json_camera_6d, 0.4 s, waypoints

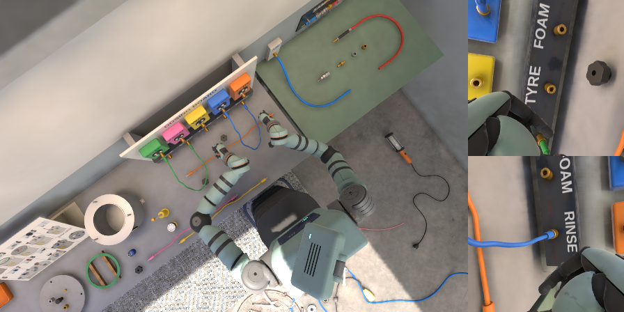R 167 -203 1257, 31 -40 86, -81 -59 1, 13, tips 12 21 105, 13 57 105, 5 36 62. L -90 -16 1230, -49 21 85, 40 92 1, 13, tips 13 -21 105, 13 -58 105, 5 -36 62. Base. Camera 1323, -1 -6 -100
{"right": {"position": [0.167, -0.203, 1.257], "rotation": [-0.504, 0.699, 0.508, -0.806, -0.591, 0.013], "gripper": 0.013, "thumb": [0.012, 0.021, 0.105], "index": [0.013, 0.057, 0.105], "middle": [0.005, 0.036, 0.062]}, "left": {"position": [-0.090, -0.016, 1.230], "rotation": [0.776, -0.341, 0.531, 0.398, 0.917, 0.008], "gripper": 0.013, "thumb": [0.013, -0.021, 0.105], "index": [0.013, -0.058, 0.105], "middle": [0.005, -0.036, 0.062]}, "base": [0.000, 0.000, 0.000]}

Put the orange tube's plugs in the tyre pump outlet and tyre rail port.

{"right": {"position": [0.177, -0.203, 1.285], "rotation": [-0.613, 0.587, 0.530, -0.690, -0.724, 0.003], "gripper": 0.013, "thumb": [0.012, 0.021, 0.105], "index": [0.013, 0.057, 0.105], "middle": [0.005, 0.037, 0.062]}, "left": {"position": [-0.104, 0.003, 1.275], "rotation": [0.685, -0.449, 0.574, 0.554, 0.832, -0.009], "gripper": 0.013, "thumb": [0.013, -0.021, 0.105], "index": [0.013, -0.057, 0.105], "middle": [0.005, -0.036, 0.062]}, "base": [0.000, 0.000, 0.000]}
